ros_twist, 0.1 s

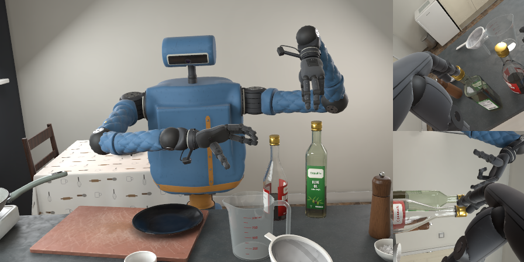R 580 165 1110, 61 69 -38, -50 71 49, 96, tips 17 -13 122, 29 106 123, 6 107 125, -18 107 121. L 473 386 1233, 0 0 -100, -100 0 0, 96, tips 17 13 122, 29 -106 123, 6 -107 125, -13 -40 67. Camera 1842 123 1484, -97 -6 -23, -5 100 -6

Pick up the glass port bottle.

right_twist: {linear: {x: -0.028, y: 0.037, z: -0.052}, angular: {x: 0.58, y: 1.60, z: -0.24}}
right_gripper: {position: 0.096}
right_thumb: {thumb_x: 0.000, thumb_y: 0.000, thumb_z: 0.000}
right_index: {index_x: 0.000, index_y: 0.000, index_z: 0.000}
right_middle: {middle_x: 0.000, middle_y: 0.000, middle_z: 0.000}
right_ring: {ring_x: 0.000, ring_y: 0.000, ring_z: 0.000}
left_twist: {linear: {x: 0.000, y: 0.000, z: 0.000}, angular: {x: 0.00, y: 0.00, z: 0.00}}
left_gripper: {position: 0.096}
left_thumb: {thumb_x: 0.000, thumb_y: 0.000, thumb_z: 0.000}
left_index: {index_x: 0.000, index_y: 0.000, index_z: 0.000}
left_middle: {middle_x: 0.000, middle_y: 0.000, middle_z: 0.000}
left_ring: {ring_x: 0.000, ring_y: 0.000, ring_z: 0.000}
